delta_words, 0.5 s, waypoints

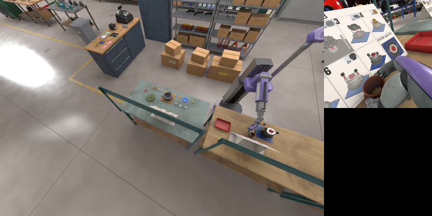R 1095 1563 381, 3 58 -82, -100 0 -4, 47, tips 15 14 122, 24 76 123, 6 77 123, -8 28 67, -16 30 58. Base. Camera 1626, -8 88 47, 100 9 0

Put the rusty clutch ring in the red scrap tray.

R left 66 up 51 away 27 ccw 1 close 15t503531491i498485498m500481495r500500497l500500500 B500500500
